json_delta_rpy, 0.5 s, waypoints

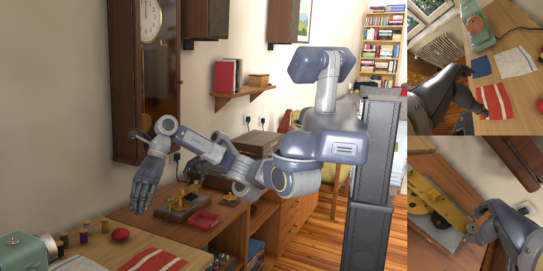R 588 -360 104, 0 0 -100, 100 1 0, 47, tips 17 14 124, 24 76 126, 6 77 125, -10 40 66, -21 39 60. L 533 210 248, 12 -11 -99, 3 -99 11, 96, tips 15 12 123, 21 -106 124, 4 -106 125, -13 -107 122, -28 -104 102. Base. Camera -1 1127 709, 34 -91 -24, -94 -35 2

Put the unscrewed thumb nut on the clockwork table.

{"right": {"position": {"x": -11.6, "y": -0.1, "z": 0.3}, "rotation": {"roll": 0.1, "pitch": 0.1, "yaw": 0.1}, "grip": 0.42, "thumb": {"thumb_x": -1.1, "thumb_y": 6.1, "thumb_z": 0.0}, "index": {"index_x": 0.0, "index_y": -5.0, "index_z": 0.0}, "middle": {"middle_x": 0.0, "middle_y": -4.0, "middle_z": 0.0}, "ring": {"ring_x": 0.0, "ring_y": 0.1, "ring_z": 0.0}, "little": {"little_x": 0.2, "little_y": -0.1, "little_z": 0.0}}, "left": {"position": {"x": -0.1, "y": -0.3, "z": -0.2}, "thumb": {"thumb_x": 0.0, "thumb_y": -0.1, "thumb_z": 0.0}}, "base": {"forward": 0.0, "left": 0.1, "turn_left": 0.0}}
